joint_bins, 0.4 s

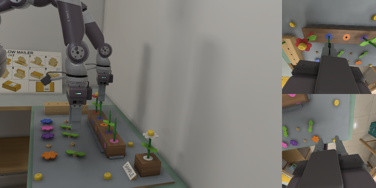R joints 9 25 34 109 -1 13 -9, 372 -241 183, 0 0 -100, 0 -100 0, 40. L joints -8 53 20 71 0 37 0, 535 123 157, 0 0 -100, -14 -99 0, 7. Torso joints 864. Base. Camera 268 -1025 491, 36 90 -25, 93 -35 10

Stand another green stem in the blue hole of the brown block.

128 128 128 128 128 128 128 110 128 131 128 126 128 127 128 0 128 128 128 128
